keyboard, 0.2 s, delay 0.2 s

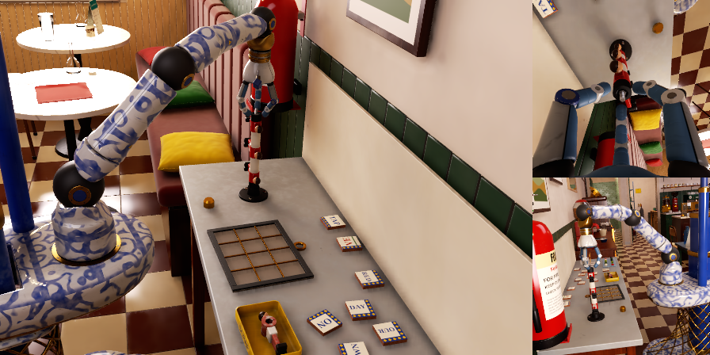R -3 563 1486, -1 100 8, -85 -5 52, 37, tips 0 -26 146, 24 13 147, -22 13 147. Base. Camera 841, 2 46 89, 100 -4 0

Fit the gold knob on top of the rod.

> a16 f9 s10 i3 q4 l5 z31
